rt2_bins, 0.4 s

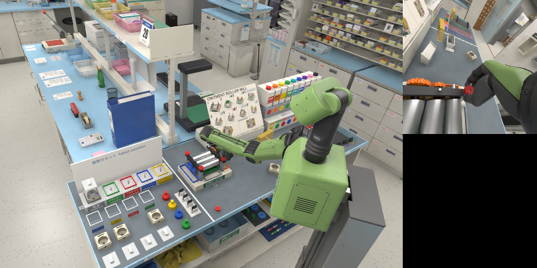R 410 -526 138, 1 -4 -100, -91 -42 1, 18, tips 16 30 124, 24 63 126, 5 64 125, -10 43 56. Base. Camera 185 725 1209, 23 -78 -58, -95 -31 5

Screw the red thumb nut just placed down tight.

0 128 128 128 126 127 119 245 126 111 136 130 137 132 128 135 132 128 128 128 128 128 128
